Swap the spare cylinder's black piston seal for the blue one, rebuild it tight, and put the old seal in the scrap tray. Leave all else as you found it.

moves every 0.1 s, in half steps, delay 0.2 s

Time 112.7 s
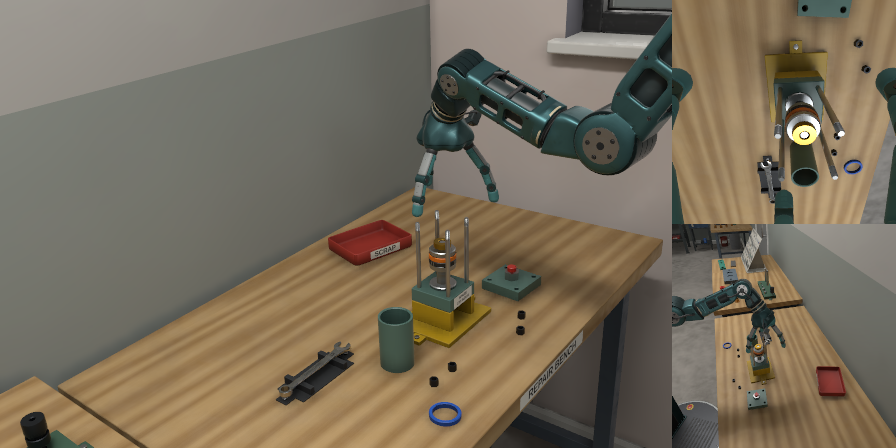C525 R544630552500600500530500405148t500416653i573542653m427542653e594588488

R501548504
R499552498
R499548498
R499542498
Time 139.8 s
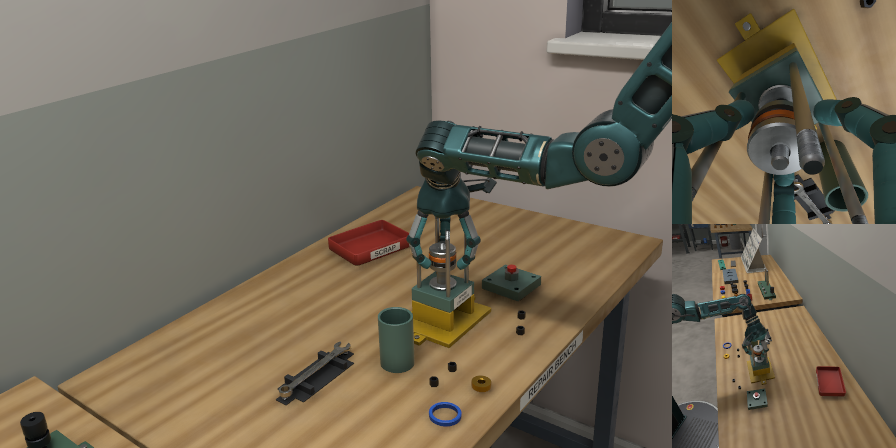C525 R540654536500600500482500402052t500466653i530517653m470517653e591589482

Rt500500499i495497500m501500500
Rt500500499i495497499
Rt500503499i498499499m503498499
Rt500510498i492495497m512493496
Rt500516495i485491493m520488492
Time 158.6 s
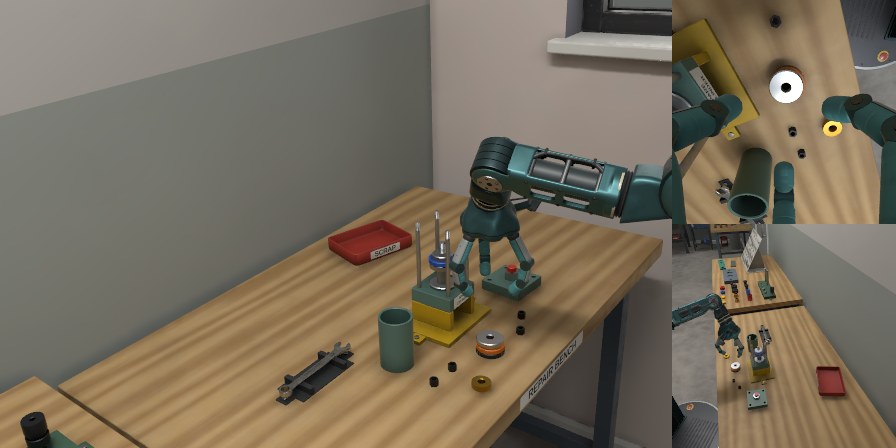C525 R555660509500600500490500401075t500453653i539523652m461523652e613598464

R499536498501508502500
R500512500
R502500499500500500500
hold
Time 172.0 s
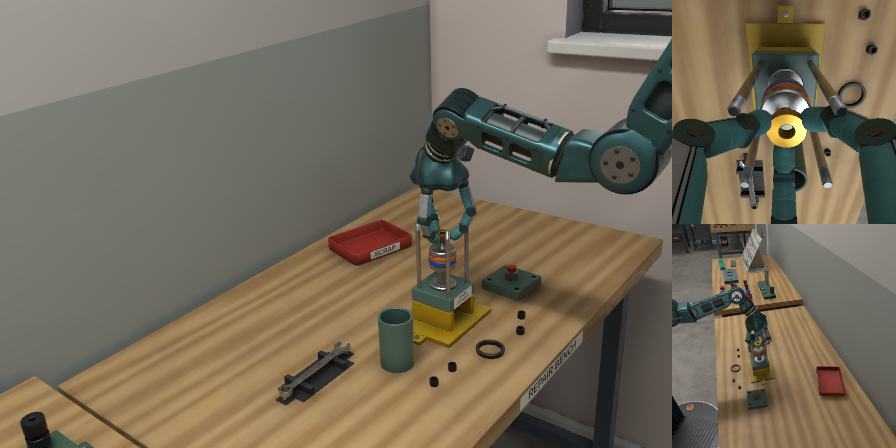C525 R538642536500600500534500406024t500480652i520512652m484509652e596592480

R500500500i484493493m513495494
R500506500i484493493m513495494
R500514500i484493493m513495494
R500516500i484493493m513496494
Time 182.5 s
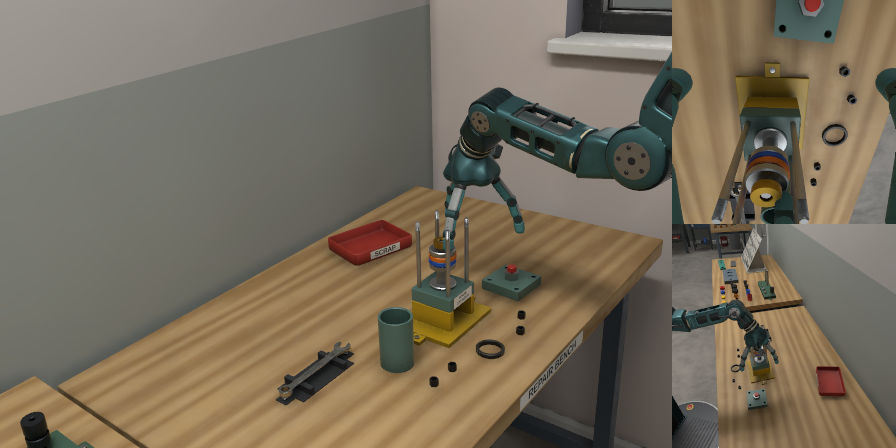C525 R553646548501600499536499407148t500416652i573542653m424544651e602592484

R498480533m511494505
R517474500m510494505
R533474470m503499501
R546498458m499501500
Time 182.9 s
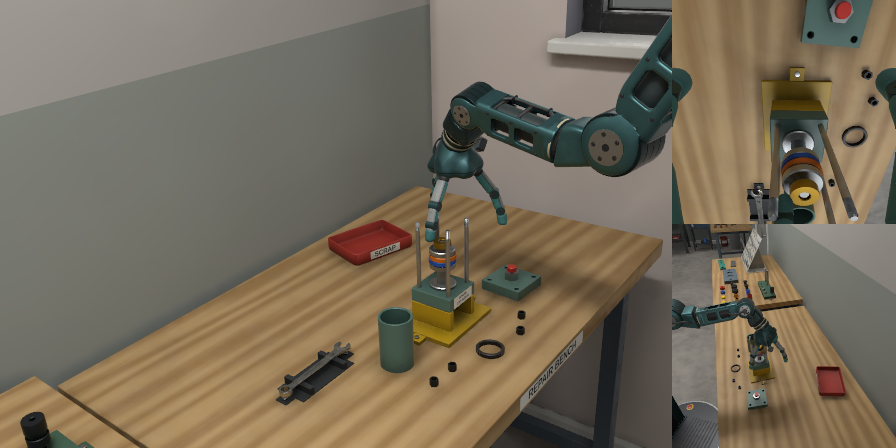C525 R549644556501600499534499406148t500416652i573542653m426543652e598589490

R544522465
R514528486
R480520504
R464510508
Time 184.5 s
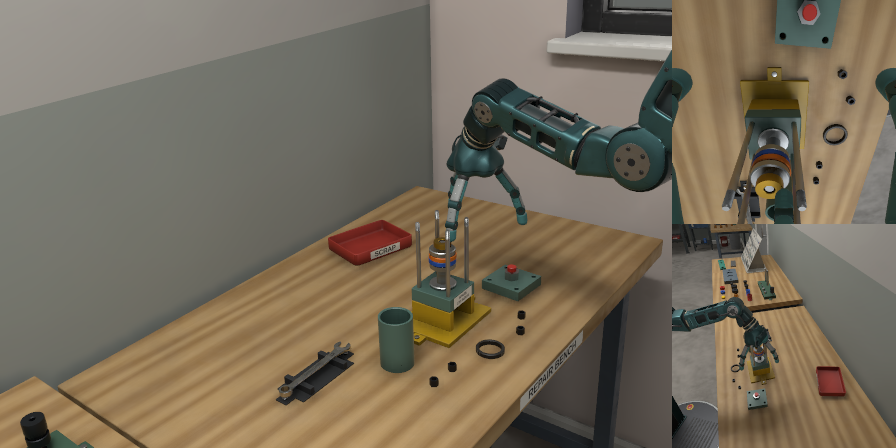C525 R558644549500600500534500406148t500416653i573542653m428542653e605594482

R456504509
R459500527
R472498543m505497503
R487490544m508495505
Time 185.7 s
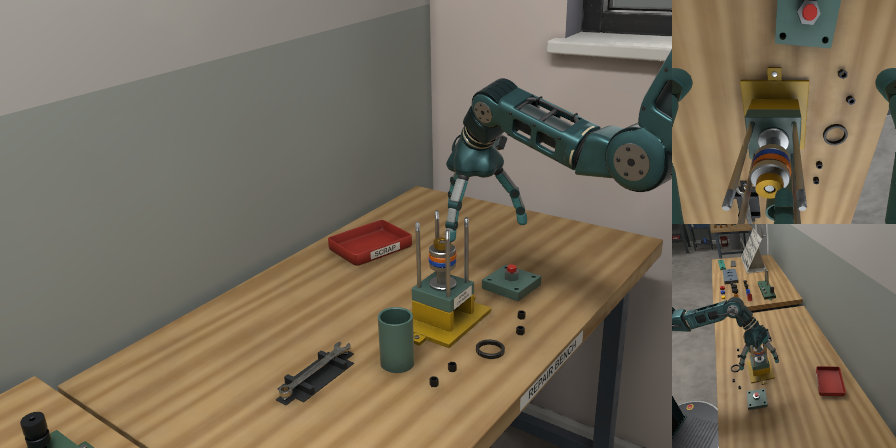C525 R558644548500600500534500406148t500416653i573542653m428542653e605594482

R475502503
R472500507m498501499
R472500511
R472500515m496502498
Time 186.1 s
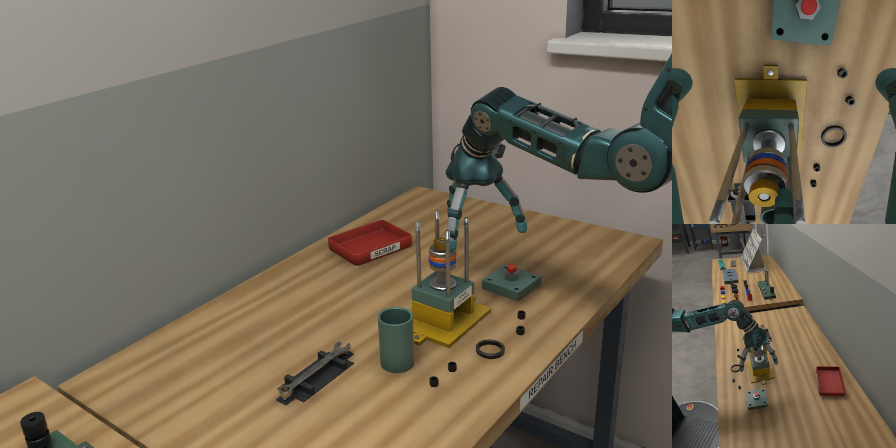C525 R555646548501600499536499407148t500416652i573542653m430541654e603593483

R471500518
R472498522m496502498
R474496525
R472494528
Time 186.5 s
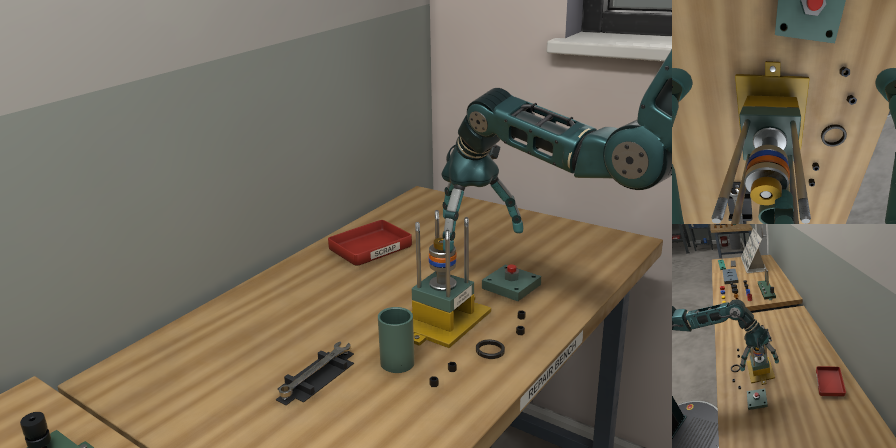C525 R554647548502600498538498408148t500416652i573542653m427542652e602592484

R482498526m505497502
R497502520m508495504
R504500516m510494505
R502488521m512493506
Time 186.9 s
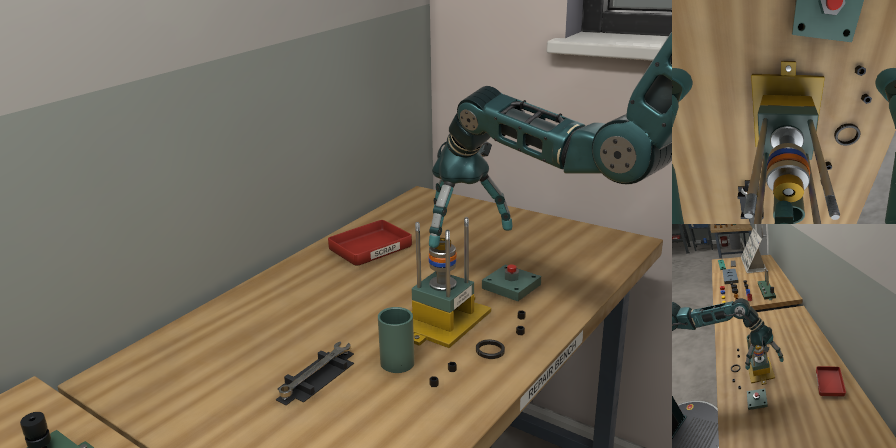C525 R549646552500600499536499407148t500416652i573542653m419547648e600591487

R500480522m514492507
R510478498m511493505
R526480473m503498502
R543500462m497502499
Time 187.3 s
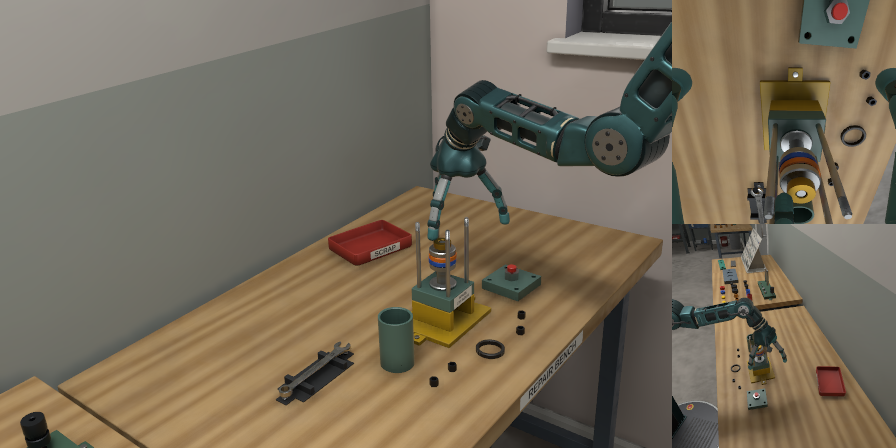C525 R550644556500600500534500406148t500416652i573542653m427542652e598589490

R550520468
R535524491
R513518512m498501499
R501512514
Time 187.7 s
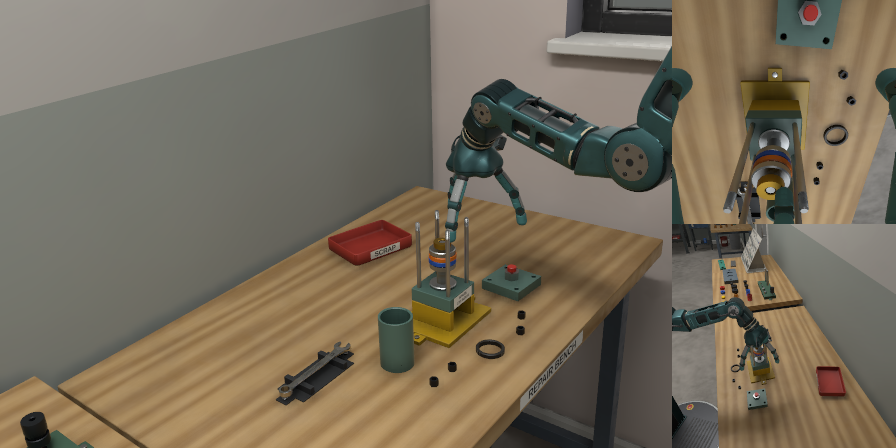C525 R558644549500600500534500406148t500416653i573542653m429541653e606594482

hold
hold
hold
R502498499
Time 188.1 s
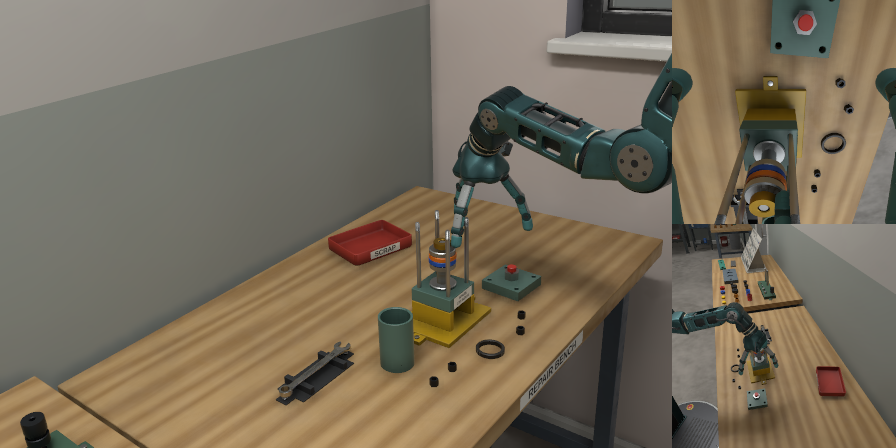C525 R559646551500600500534500406148t500416652i573542653m427542652e605593483

hold
R496500501
R493500503
R490500502
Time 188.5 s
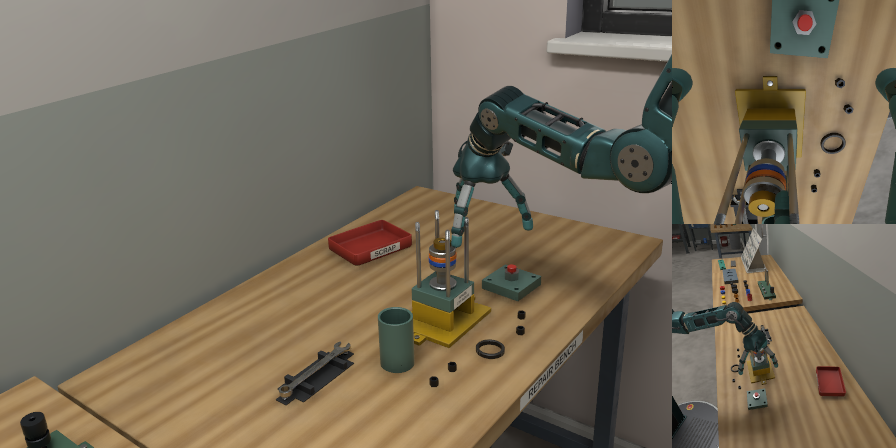C525 R559646551500600500534500406148t500416652i573542653m427542652e605593483

R487500501
R484500502
R483502505
R480502504
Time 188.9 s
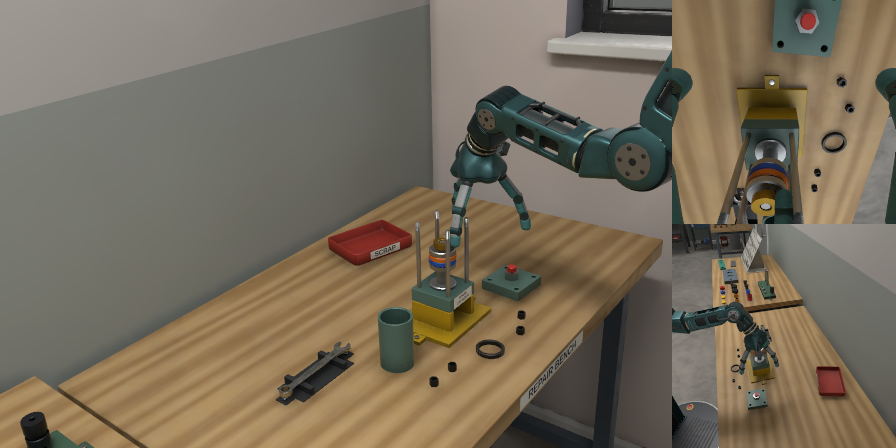C525 R558646551501600500535499406148t500416652i573542653m429541653e604593484

R480502499m497502499
R481502495
R478504494m494504497
R477504492m492505496
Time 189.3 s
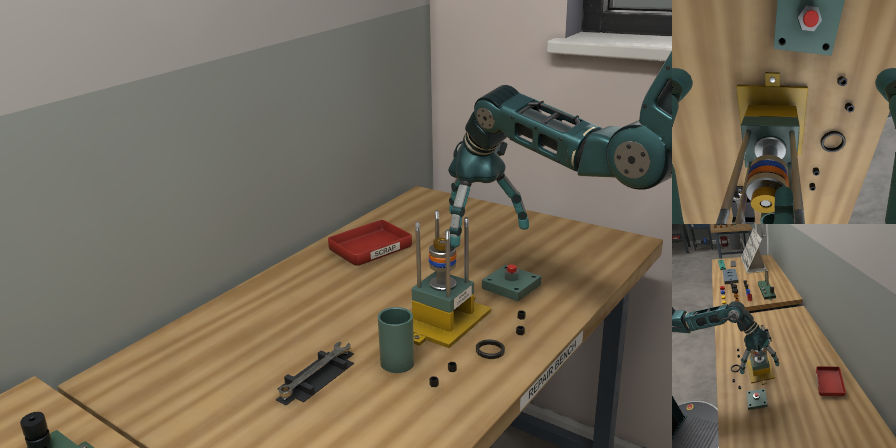C525 R557646551501600499536499407148t500416652i573542653m431540654e604593484

R477504492m489506495
R476504492m486508494
R474504493m483510493
R470504495m480511492
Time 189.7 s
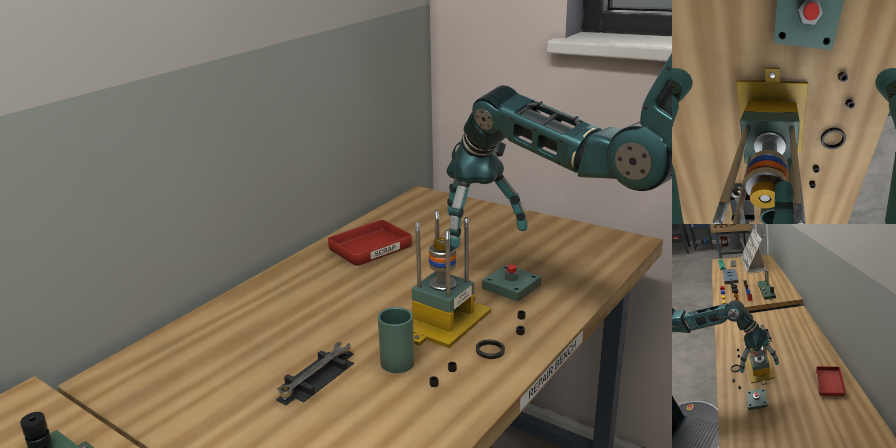C525 R556646550501600499536499407144t500416652i573542653m437537656e603593483

R468504495m478513491
R464504495m475514489
R461504494m473516488
R492504501500500500500m470517486
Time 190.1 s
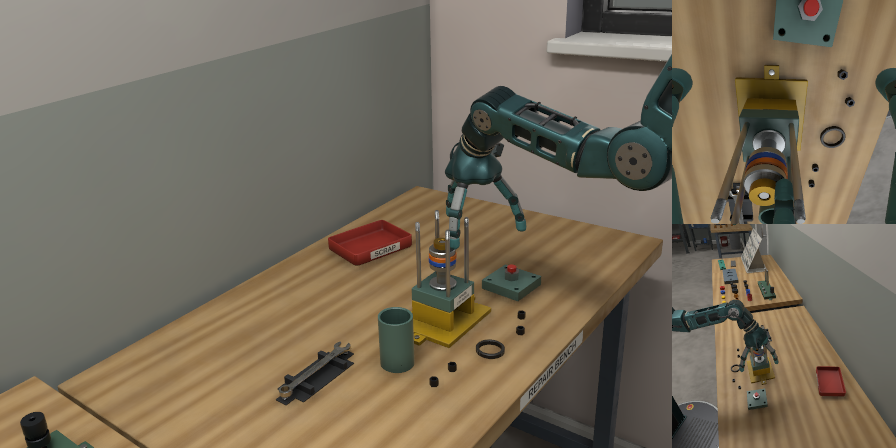C525 R555646549501600499537499407143t500416652i573542653m439535656e603593483

Rm468518484
Rm484509490
Rm508495504
R507498502m515491509
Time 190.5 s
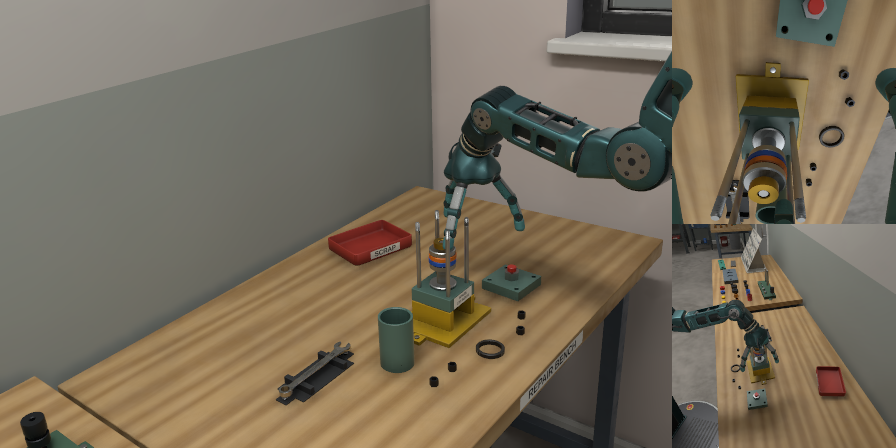C525 R553646549501600499539498408148t500416652i573542653m411551644e603593483

R509498501500502500500m514492508
R501498497500504500500t500504500i497498500m511493504
R487498488503506501500t500510500i492495500m505497502
R480494482503508503500t500511500i490494500
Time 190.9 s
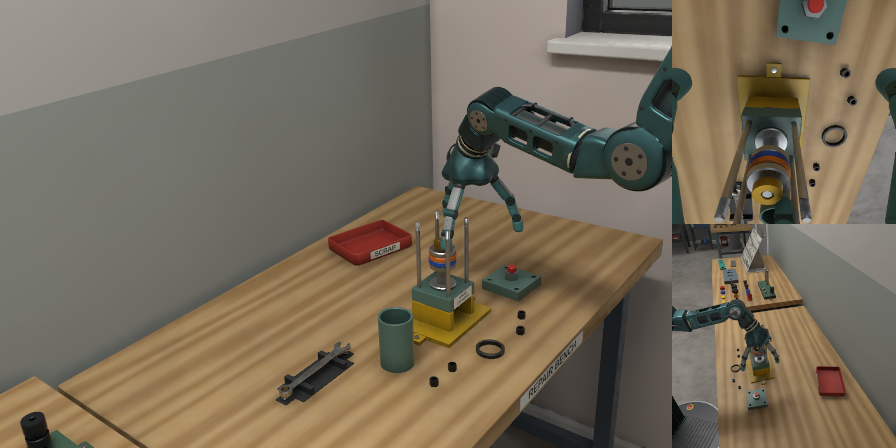C525 R555646549501600499537498407148t500416652i573542653m423544651e603593483

R487482490t500509500i491495500
R498474505t500507500i491495500
R505476528t500505500i491495500
R507480540t500504500i491495500
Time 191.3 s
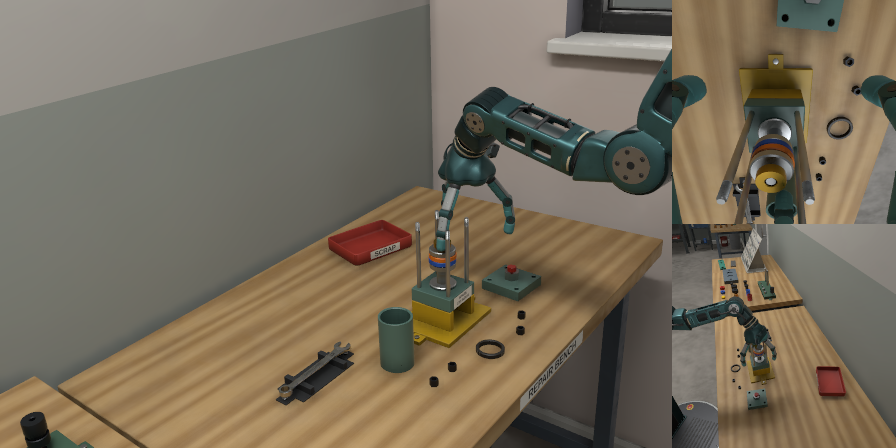C525 R552644546500600500534500406136t500427653i562536653m427542652e603593482

R502476527t500504500i491495500
R499468509t500505500i491495500
R497460499t500505500i497498500
R494456490t500505500i496498500
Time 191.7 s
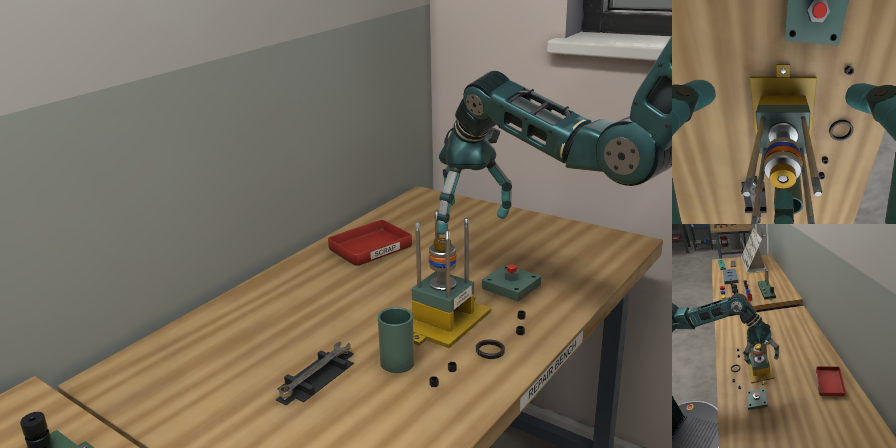C525 R553638552500600500533500406122t500434653i551529653m427542653e601591486

R475456465500506500500t500505500
R454462438500514500500t500505500
R441476422500516500500t500505500
R434492414500516500500t500504500
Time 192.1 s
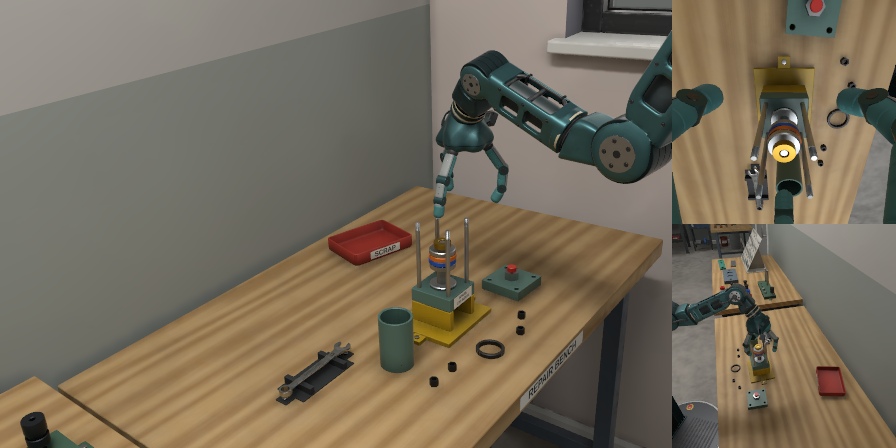C525 R549629547500600500530500405114t500441653i546527653m427542653e597591484

R433502412497516499500t500504500
R435510412497516499500t500503500
R438522415500516500500t500494500i496498499m504498501
R440534418500516500500t500491500i500500499m501500500
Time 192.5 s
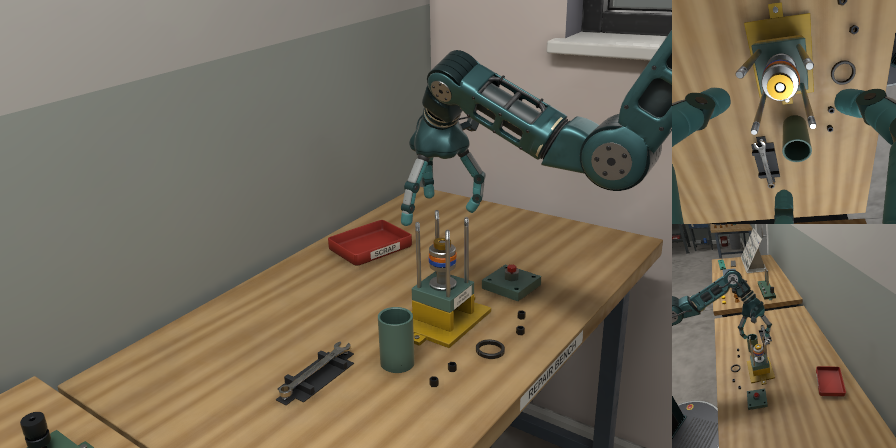C525 R536627531500600500520500402111t500445653i546526653m427542653e592590480

R442546424498516501500t500497500m505497500
R447560431498516501500t500507499m508495499
R458578443500516500500t500508500m509495500
R469584459501516502500t500505500m509495500
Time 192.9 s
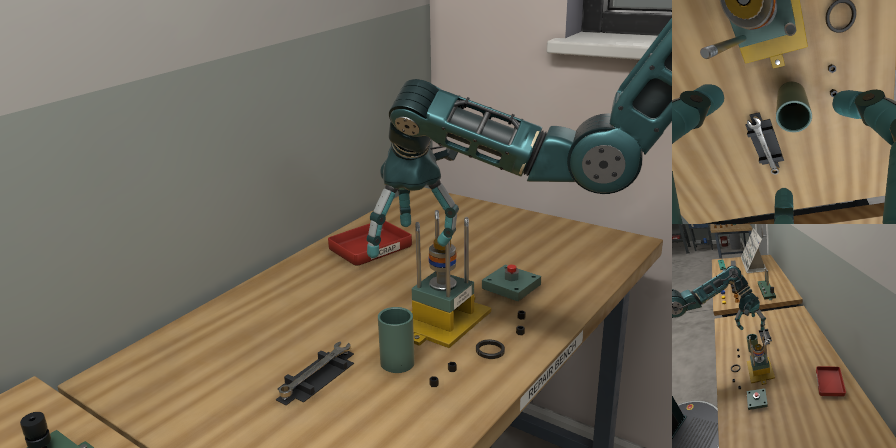C525 R521636512500600500506500400111t500441653i545526652m431540653e583587472

R482574477499512503500t500497500i500500501m510494500
R493554492498508501500m510494500
R499528498t500497500m509495500
R500506500501502502500t500501500m509495500
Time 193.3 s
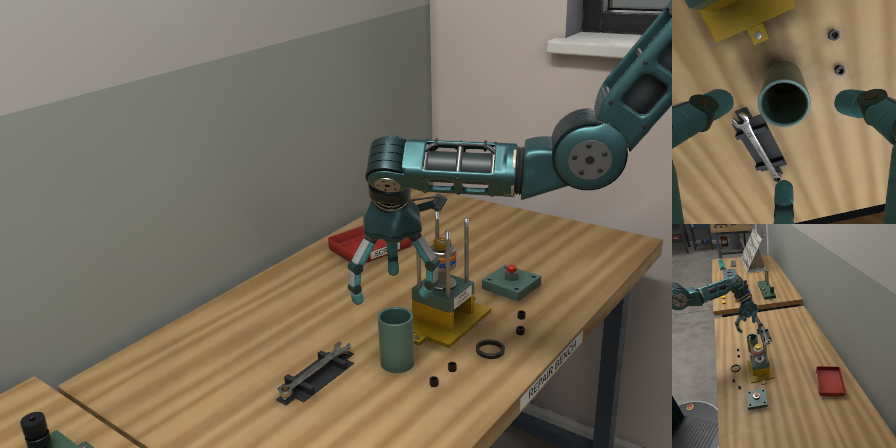C525 R515652504500600500496500400098t500445653i546526652m444533653e577584471

Rt500502500m504498500
Rt500504500m504498500
Rt500502500i496498500m503498500
Rt500501500i500500499m500500499
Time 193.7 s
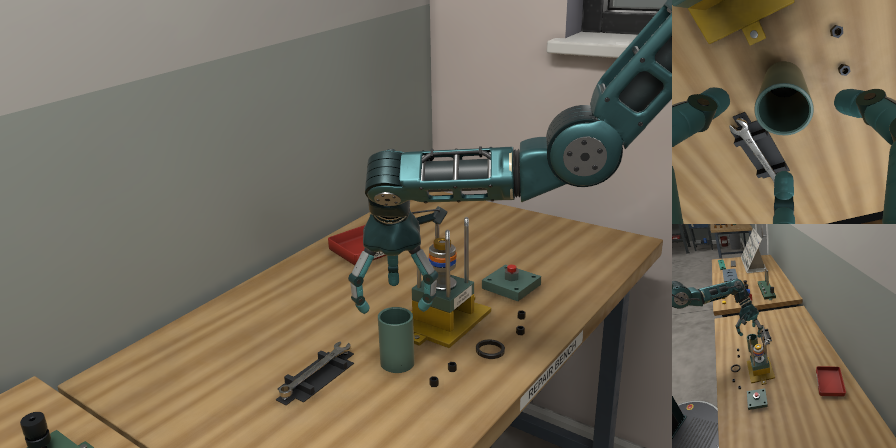C525 R515654504500600500494500400092t500445652i546526653m452528653e577584471

R503502501t500502500i498499500m502499500
Rt500501500i502501500
hold
hold
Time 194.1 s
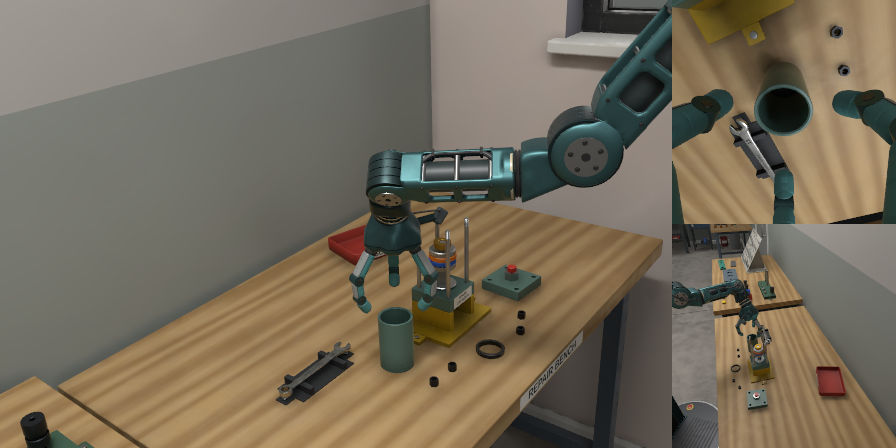C525 R515654504500600500494500400087t500448652i544526653m454526653e577584471

R502522499t500504500i496498500m503498500
R503544497t500505500m504498500
R501548497t500505500m504498500
R499542498t500505500i496497500m504497500
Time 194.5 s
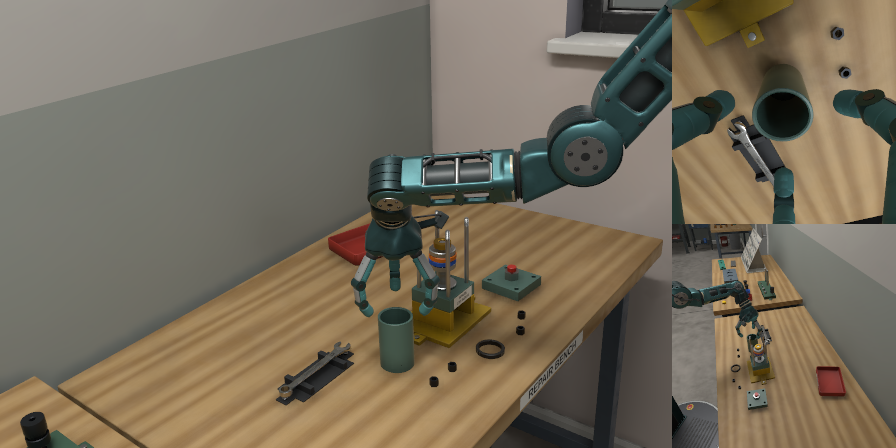C525 R516659504500600500494500400082t500451652i543525653m457525653e576583471

R500534500t500505500i496497500m504497500
R502526499t500505500i496497500m504497500
R500516500t500505500i495497500m505497500
R500508500t500505500i495497500m505497500
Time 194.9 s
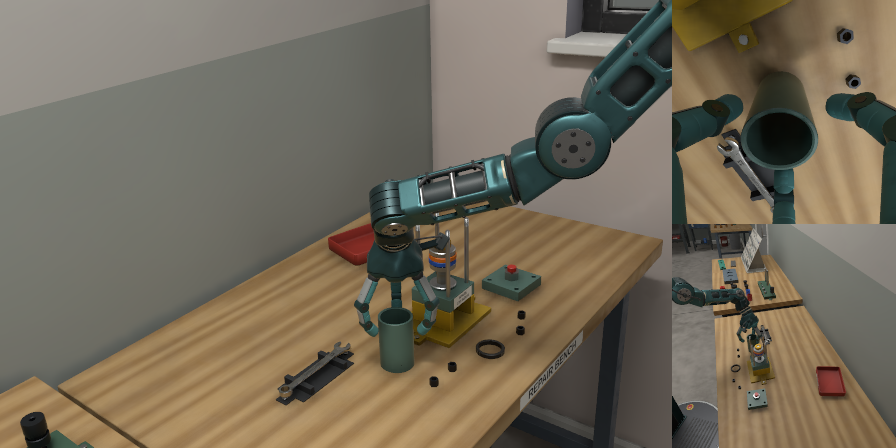C525 R516667504500600500494500400071t500457653i538522653m461522653e573581472

Rt500505500i495497500m505497500
R500500500t500505500i495497500m505497500
Rt500505500i495497500m505497500
Rt500500499i495497500m505497500
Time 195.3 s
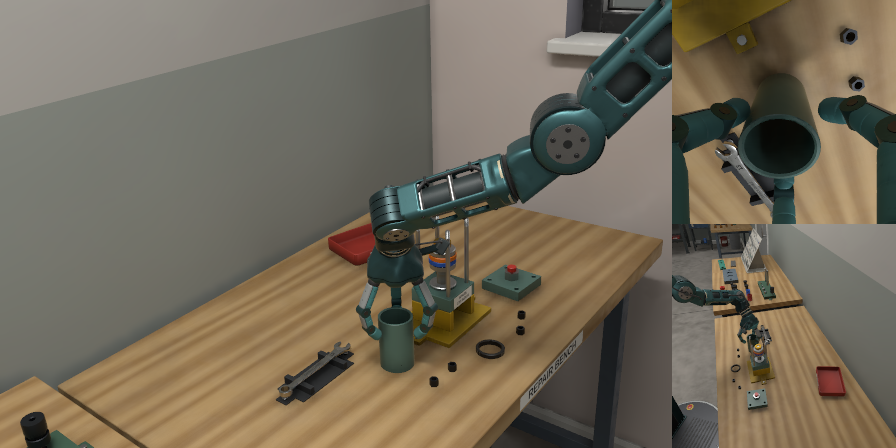C525 R515668504500600500494500400059t500462653i533519653m467519653e572580472

Rt500499500i495497500m500500499
Ri495497500
Rt500504499i495497498m506496498
Rt500513497i485492494m517490495
Rt500521493i476486488m527484489
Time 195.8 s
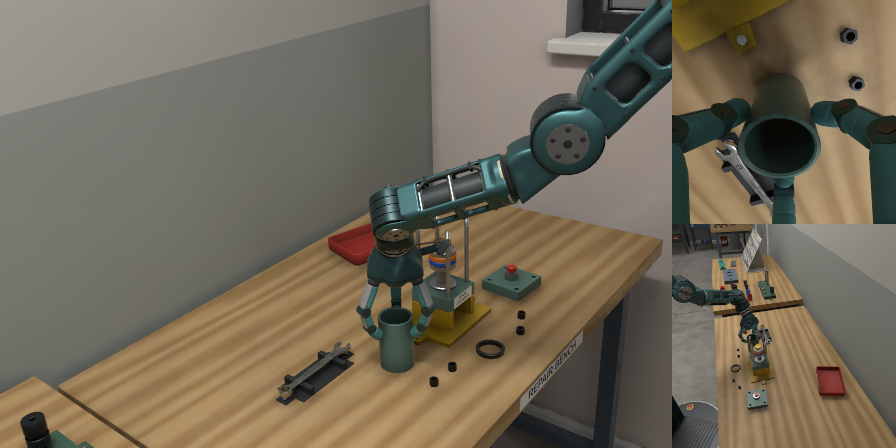C525 R516668503500600500494500400056t500461653i528516653m467519652e572580472

Rt500523492i473485486m529483487
hold
R501498502
hold
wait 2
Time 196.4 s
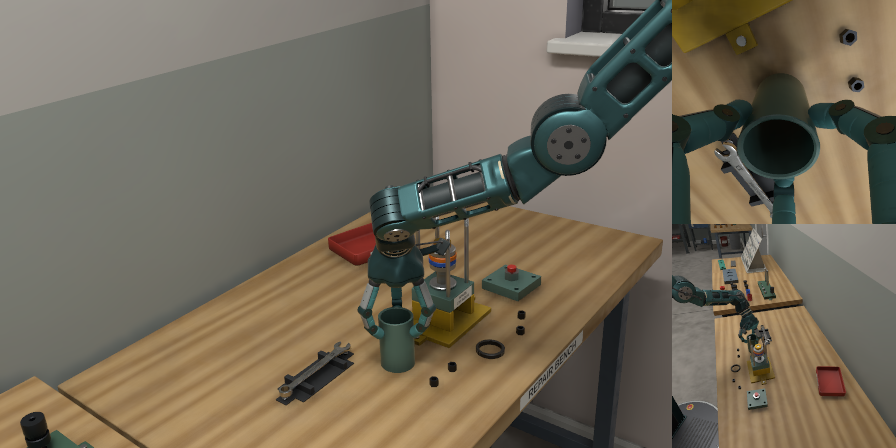C525 R516668504500600500494500400051t500464652i526515652m469518652e572580472

hold
R497498499
hold
R497498499
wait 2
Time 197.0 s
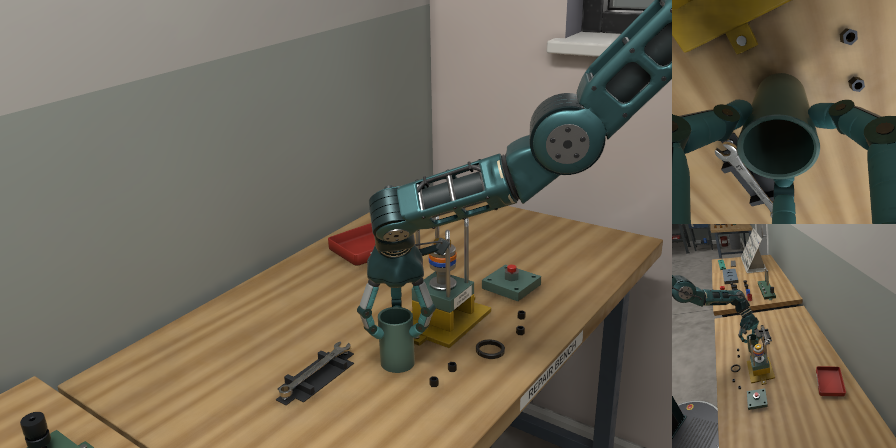C525 R516668503500600500494500400051t500464652i526515652m469518652e571580472

hold
R500480500
R500460500
R501434502500502500500
R503408503
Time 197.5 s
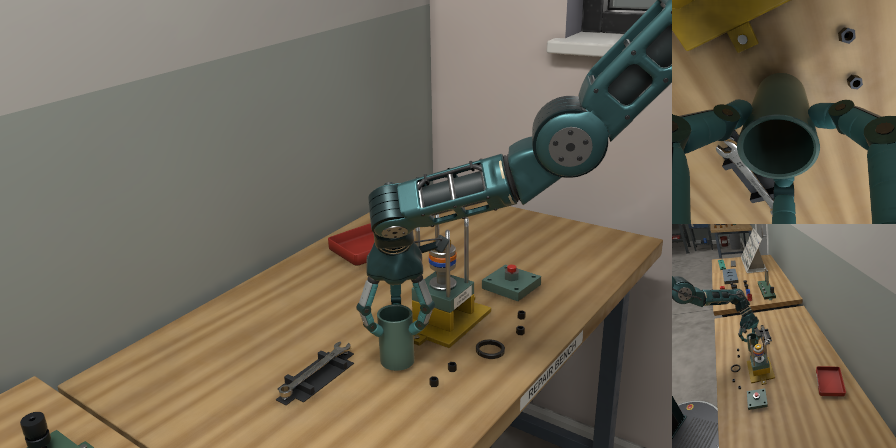C525 R515666503500600500494500400051t500464652i526515652m469518652e573581471

R507396508500504500500
R511394513500506500500
R514396518500506500500
R517398526500504500500
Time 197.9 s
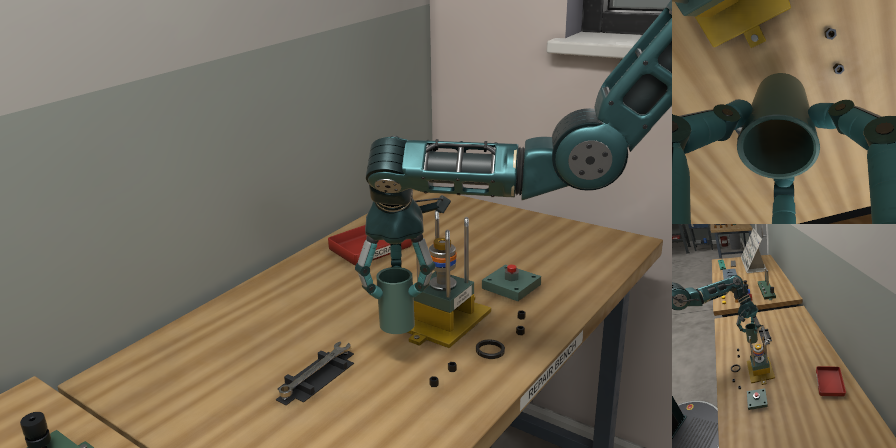C525 R516647505500600500492500400051t500464652i526515652m469518652e579585470

R523402536500504500500
R530408544500506500500
R538418554
R546428562500504500500
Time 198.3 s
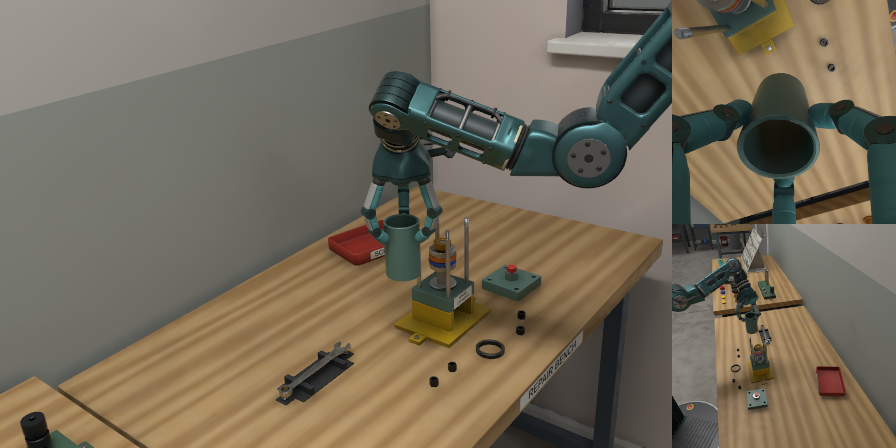C525 R522623512500600500487500401051t500464652i526515652m469518652e580585474

R551444570500506500500
R555462575
R554492571499504498500
R546520563501504497500
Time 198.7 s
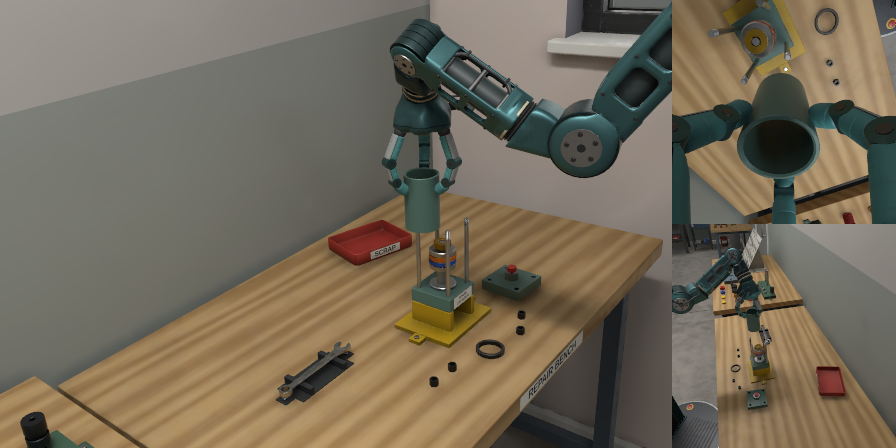C525 R531612525499600500484499401051t500464652i526515652m469518652e581584480

R527546537502504499500
R509558512
R501550497
R499536496
